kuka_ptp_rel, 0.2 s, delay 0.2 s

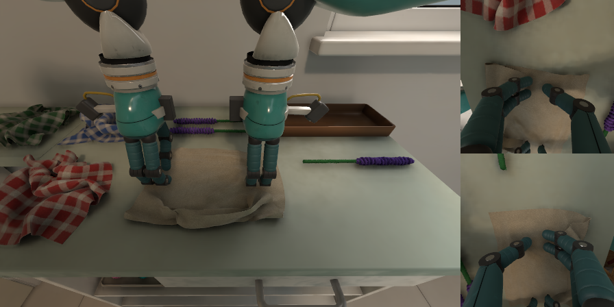R joints 79 35 -82 97 80 -78 -101, 401 -45 820, -6 0 -100, -100 1 6, 17, tips 0 -17 145, 12 16 146, -12 17 146. L joints 93 46 -104 102 -87 60 72, 402 121 820, -8 0 -100, 100 -2 -8, 16, tips 0 17 145, 12 -15 146, -12 -17 146. Torso joints 486. Base. Head 0 42. Camera 192 0 1049, 74 0 -67, 0 -100 0

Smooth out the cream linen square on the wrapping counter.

R: PTP_REL {A1 -0.21, A2 -0.44, A3 0.20, A4 -1.39, A5 1.39, A6 -0.30, A7 -1.26}
R: GRIP(11.8)
R: SET_thumb({thumb_x 0.0, thumb_y 2.7, thumb_z -0.5})
R: SET_index({index_x 0.0, index_y -1.0, index_z 0.1})
R: SET_middle({middle_x 0.0, middle_y -1.5, middle_z 0.1})
L: PTP_REL {A1 -0.18, A2 -0.48, A3 -0.06, A4 -1.47, A5 2.10, A6 0.31, A7 -2.16}
L: GRIP(11.8)
L: SET_thumb({thumb_x 0.0, thumb_y -1.4, thumb_z 0.4})
L: SET_index({index_x 0.0, index_y 1.5, index_z -0.1})
